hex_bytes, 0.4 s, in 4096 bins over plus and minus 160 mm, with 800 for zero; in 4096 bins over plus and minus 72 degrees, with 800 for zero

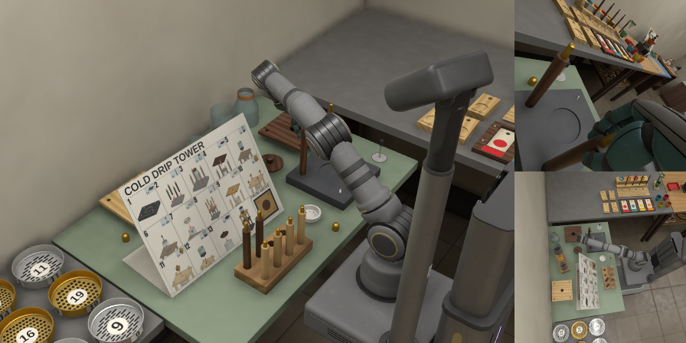R 123 1066 1465, 0 100 0, 98 0 -19, 12, tips 12 27 104, 21 51 105, 4 51 104. Base. Camera 1237, 0 63 77, 100 1 0

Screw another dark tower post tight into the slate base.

8027FA8047FE80180EFFF7FC7C381B80582981180080F80C800800800
